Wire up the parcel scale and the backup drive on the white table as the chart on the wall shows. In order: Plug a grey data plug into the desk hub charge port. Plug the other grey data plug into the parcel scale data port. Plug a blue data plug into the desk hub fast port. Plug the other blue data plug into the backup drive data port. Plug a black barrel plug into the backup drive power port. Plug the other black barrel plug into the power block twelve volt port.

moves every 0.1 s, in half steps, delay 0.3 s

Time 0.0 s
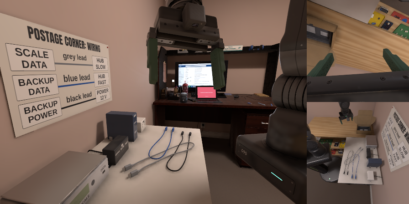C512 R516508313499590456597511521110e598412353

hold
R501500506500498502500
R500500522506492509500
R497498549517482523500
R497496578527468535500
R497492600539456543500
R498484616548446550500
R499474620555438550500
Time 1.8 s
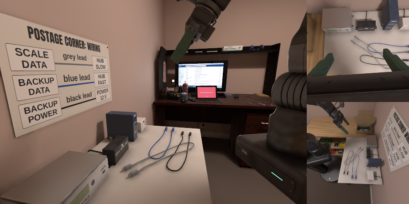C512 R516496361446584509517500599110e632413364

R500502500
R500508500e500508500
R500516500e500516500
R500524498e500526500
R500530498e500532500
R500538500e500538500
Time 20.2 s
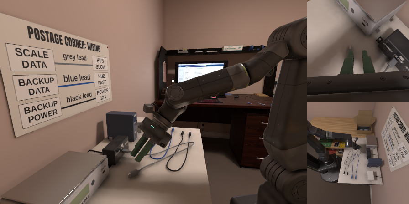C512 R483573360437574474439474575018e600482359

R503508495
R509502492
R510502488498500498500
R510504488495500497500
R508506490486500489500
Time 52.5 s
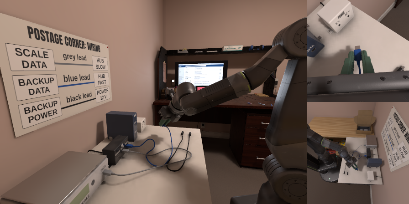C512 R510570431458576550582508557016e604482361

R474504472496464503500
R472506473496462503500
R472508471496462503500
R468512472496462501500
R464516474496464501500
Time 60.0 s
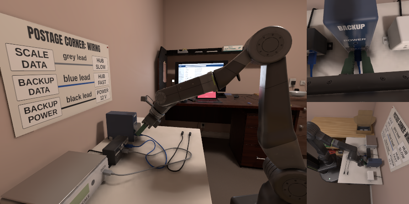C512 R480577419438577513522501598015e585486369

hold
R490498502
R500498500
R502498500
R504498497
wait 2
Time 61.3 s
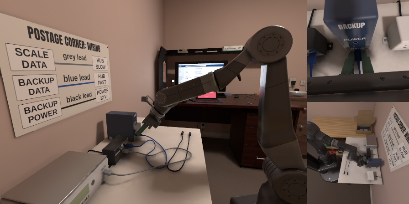C512 R480577419437576514522500598015e586485368

R502498498
hold
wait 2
R526480495500504500500
R549462492500510500500
R562454492502522500500
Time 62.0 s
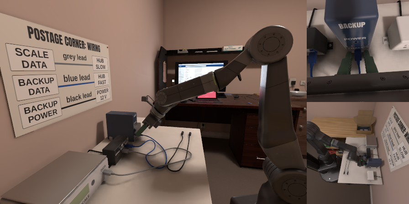C512 R481577419437576513521500598026e586485368

R560462496500532500500
R553472498500538500500
R544484504500540500497
R534492506500538500500
R532496508500538500500
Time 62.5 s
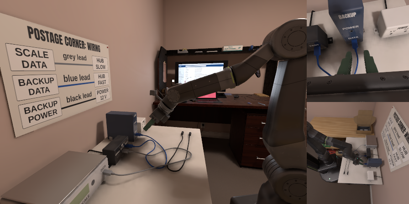C512 R492569418439576523536500593026e599483363

R530496508500540500500
R530498508500540500500
R530500508500540500500
R530500508500540500500
R532502508500538500500
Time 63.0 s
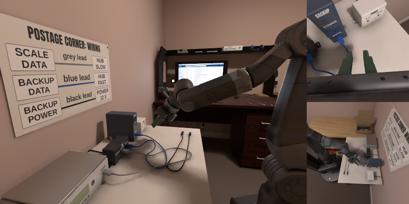C512 R502566420452576543567500574023e605482360

R532502506500538500500
R534500506500540500500
R536500507500540500500
R538502507500538500500
R540502504502538500500
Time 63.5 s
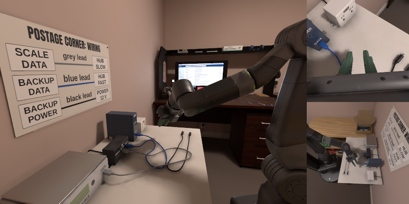C512 R511566422470576557589500546023e605482360

R542502504502538500500
R542502504500538500500
R544502504500540500500
R545504503500540498500
R547508503500538498500
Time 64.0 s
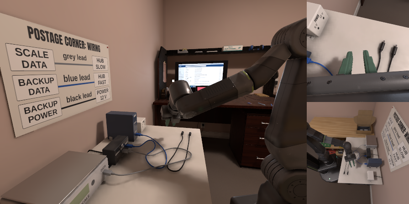C512 R521567423493576565599500511023e603482360

R547510503500536500500
R533506502500522500500
hold
hold
hold
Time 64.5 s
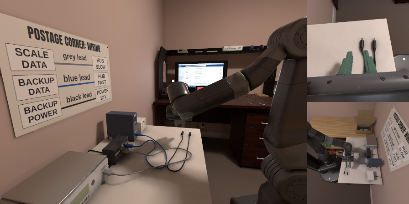C512 R533569424516576563597500475023e600482361

R505516517500504500500
R509534537500506500500
R511548545500504500500
R512552540500504500500
R509546527
R505536513
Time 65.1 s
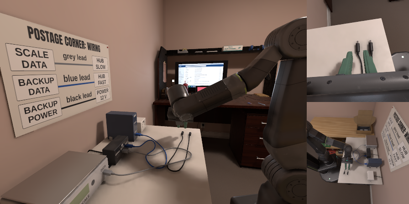C512 R536572428520576562595500470023e597483362

R503520504
hold
hold
R502498500500500500477
hold
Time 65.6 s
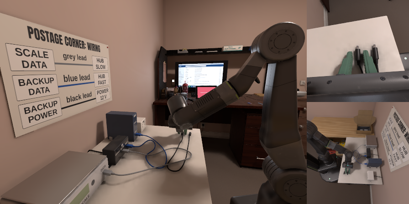C512 R538583435521576561595500468023e590484365

hold
hold
hold
hold
hold
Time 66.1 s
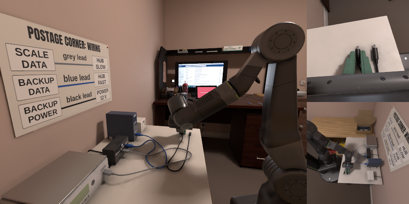C512 R538583435521576561595500468010e590484365

hold
R495476497500494500500
R491452496500488500500
R484448493500478502500
R476460490502468500500
R469470490502464500500
R469480488500462500500
R467486488500462500500
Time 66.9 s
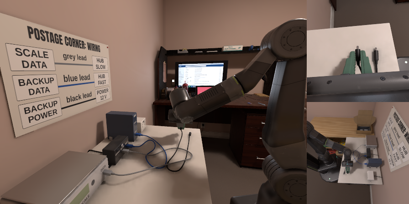C512 R535575434513576564598500480010e596483363

R467488486500464500500
R465490487500464500500
R464490485500462502500
R464490485498462502500
R466492484498464500500
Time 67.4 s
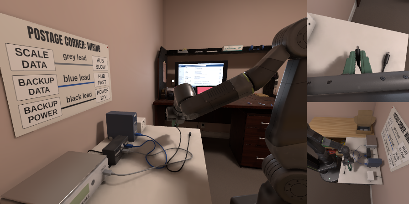C512 R526570431491576565599499515010e604482361

R466492484500464500500
R466490482500464500500
R466490482500464500500
R466490482500462500500
R468488482500462500500
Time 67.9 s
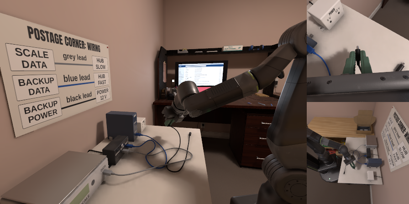C512 R516568427469576557588500548010e608482359

R468488480500464500500
R468490480500464500500
R466490480500464500500
R466490482498464500500
R466492482498462500500
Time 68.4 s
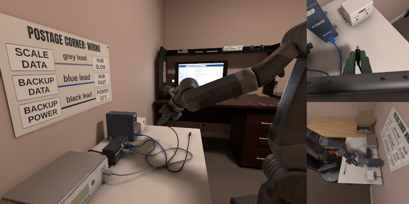C512 R507565422452576543566500575010e609482359

R462494483500462500500
R458498484502464500500
R453506487500468500500
R454514493500474500500
R471510498500484500500
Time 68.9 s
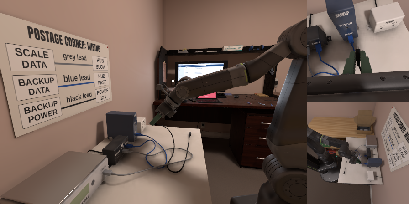C512 R497563417440576524537500593010e606482360

hold
R500498498
hold
R500500500
R493500507
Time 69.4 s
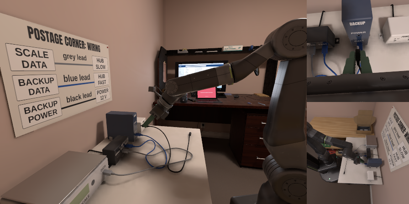C512 R489565416437576514522500598010e599483363

R482500512500498500500
R478500511
R481498506
R484498503
R486498503
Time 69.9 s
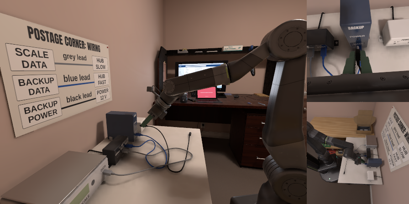C512 R486565418437576514521500598010e596483364

R488500502
R488500502
R484500503
R482500503
R480500504
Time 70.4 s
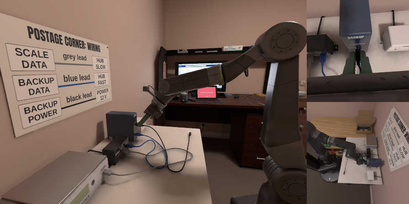C512 R482565419437576514521500598010e592484366

R478500504
hold
hold
hold
R494500501
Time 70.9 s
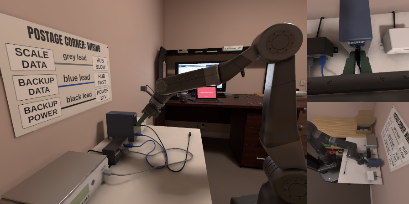C512 R481565419438577513521500598010e590484367

R500500500
R502500500
R504500499
hold
hold
hold
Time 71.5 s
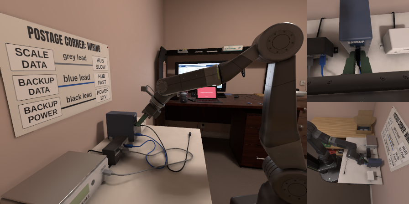C512 R481565419437576514521500598010e590484366

R504500499500500500516
hold
hold
hold
hold
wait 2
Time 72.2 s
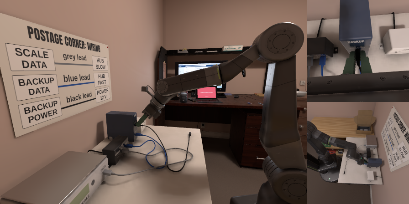C512 R481565419436575514521500598010e591484366

R500498498
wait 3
R524482495500504500500
R549466490500508500500
R569458488500518500500
R576464491500528500500
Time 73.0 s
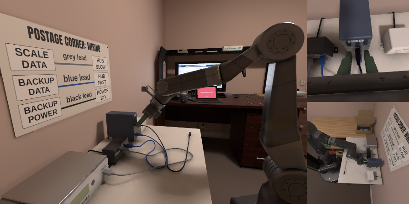C512 R481565419436576514521500598026e591484366

R568476495500534500500
R557488501500536498497
R545500503500536498500
R538506507500538500500
R532510508502538500500
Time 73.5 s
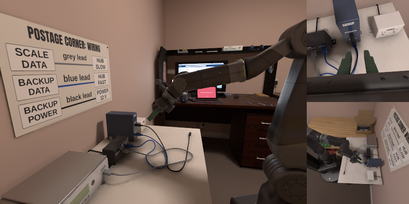C512 R498557417440576526540500592026e608482359

R530510508502538500500
R530510506500536502500
R532510508500536502500
R532512508500538500500
R532512508500538500500
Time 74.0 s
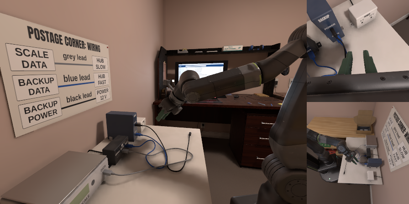C512 R508558419453576545569499573023e614482358

R532512508500538500500
R534510508500536500500
R536510505500536500500
R540508504500538500500
R542508504500538500500
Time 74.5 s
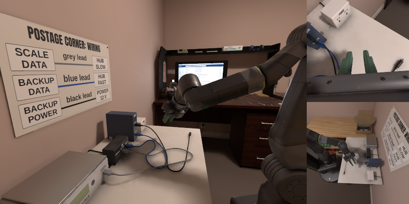C512 R517561421471576558590500544023e613482358

R544508504500536498500
R544508504500536498500
R545506503500538500500
R547508503500538500500
R549512503500536500500
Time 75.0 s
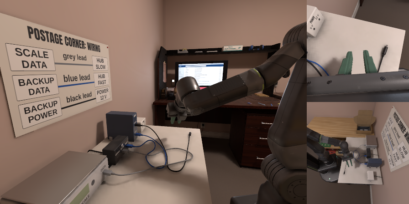C512 R527564423492576565599500512023e610482359

R552518504500536500500
R551520502500532500500
R533514500500520498500
hold
hold
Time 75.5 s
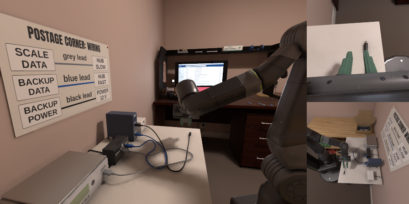C512 R540567424515576563597501477023e609482359

R500500500
R500502502
R505518515
R510534529
R510546533
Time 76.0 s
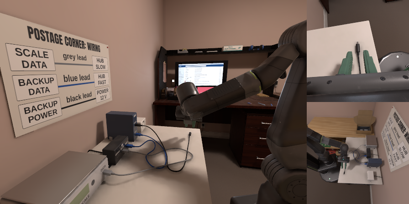C512 R544569424521576562595500469023e608482359

R510552531
R506546521500500502500
R504534511
R503518504
hold
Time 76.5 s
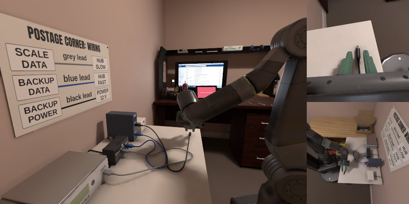C512 R547578430521576562595500468023e602482361

hold
R500498498500500500477
hold
hold
hold
hold
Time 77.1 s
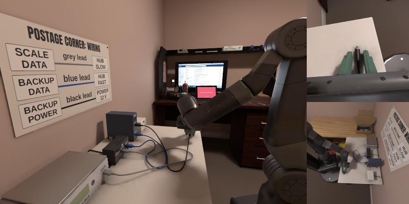C512 R547583432520576562595500468023e599483363

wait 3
R496476503500494500500
R491454504500486500500
R483450507500476500500
R474460511502468500500
R470474514502464500500
